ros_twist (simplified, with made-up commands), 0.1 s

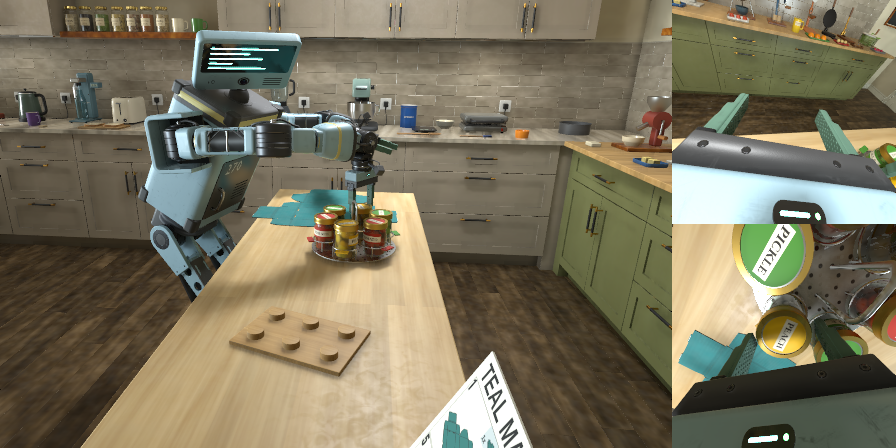R 571 -37 113, 1 1 -100, -35 -94 -1, 81. L 586 281 249, 96 2 -27, 2 -100 0, 94. Base. Camera 1001 -1453 553, -32 89 -32, 94 35 1

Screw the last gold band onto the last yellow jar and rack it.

right_twist: {linear: {x: 0.005, y: -0.003, z: 0.167}, angular: {x: -0.02, y: 0.03, z: 0.00}}
right_gripper: {position: 0.081}
left_twist: {linear: {x: 0.000, y: 0.000, z: 0.000}, angular: {x: 0.00, y: 0.00, z: 0.00}}
left_gripper: {position: 0.094}
cmd_vel: {linear: {x: 0.000, y: 0.000}, angular: {z: 0.00}}
